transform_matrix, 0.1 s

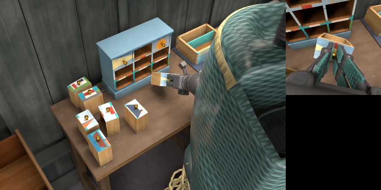R 458 91 944, 76 18 -63, -2 -95 -30, 9. Camera -401 429 1899, 64 -16 -75, -23 -97 0
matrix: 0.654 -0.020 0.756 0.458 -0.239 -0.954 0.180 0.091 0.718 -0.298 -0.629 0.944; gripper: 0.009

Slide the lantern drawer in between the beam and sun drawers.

matrix: 0.499 0.197 0.844 0.450 -0.125 -0.947 0.295 0.111 0.857 -0.252 -0.449 0.954; gripper: 0.000
